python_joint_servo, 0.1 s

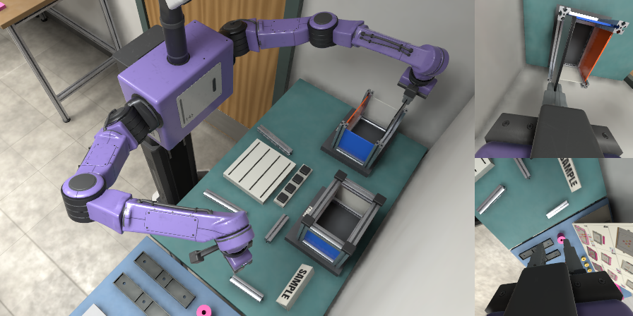R joints 129 55 58 91 -34 -110 -6, 531 -328 297, 1 0 -100, 95 -32 0, 38. L joints 106 37 81 42 -51 -126 -43, 639 451 313, -1 23 -97, -100 -1 0, 3. Torso joints 822. Base. Camera 712 -550 1239, -33 42 -84, 78 63 1
right.servo_j([2.246, 0.966, 1.008, 1.586, -0.588, -1.919, -0.110])
right.gripper.move(0.038)
left.servo_j([1.857, 0.649, 1.407, 0.731, -0.885, -2.205, -0.747])
left.gripper.move(0.003)
torso.move(0.822)
base.move(0.000, 0.000, 0.000)

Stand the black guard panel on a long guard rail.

right.servo_j([2.246, 0.967, 1.007, 1.587, -0.587, -1.920, -0.110])
left.servo_j([1.828, 0.663, 1.397, 0.743, -0.929, -2.137, -0.785])
left.gripper.move(0.000)
